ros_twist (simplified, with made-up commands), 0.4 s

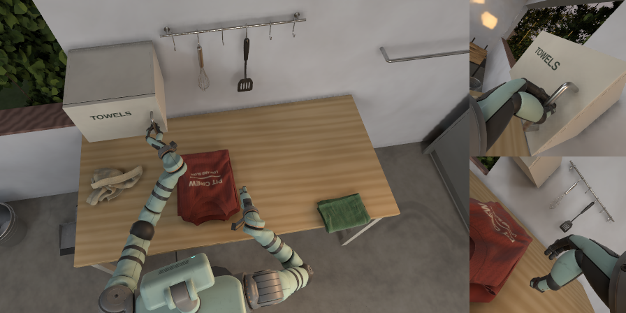R 438 -240 977, 42 0 -91, 91 0 42, 50, tips 13 8 104, 18 71 105, 3 71 105. L 716 81 1215, 98 -18 0, -18 -98 0, 0, tips 13 -39 101, 18 -43 103, 4 -42 102. Base. Camera -53 -126 2335, 46 -7 -89, -15 -99 0

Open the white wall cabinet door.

right_twist: {linear: {x: 0.000, y: 0.001, z: 0.000}, angular: {x: 0.00, y: 0.00, z: 0.00}}
right_gripper: {position: 0.050}
right_thumb: {thumb_x: 0.000, thumb_y: 0.000, thumb_z: 0.000}
right_index: {index_x: 0.000, index_y: 0.000, index_z: 0.000}
right_middle: {middle_x: 0.000, middle_y: 0.000, middle_z: 0.000}
left_twist: {linear: {x: -0.007, y: -0.010, z: -0.001}, angular: {x: 0.00, y: 0.00, z: -0.03}}
left_gripper: {position: 0.000}
left_thumb: {thumb_x: 0.002, thumb_y: -0.003, thumb_z: -0.001}
left_index: {index_x: 0.000, index_y: 0.007, index_z: -0.002}
left_middle: {middle_x: 0.000, middle_y: 0.000, middle_z: 0.000}
cmd_vel: {linear: {x: 0.000, y: 0.000}, angular: {z: 0.000}}
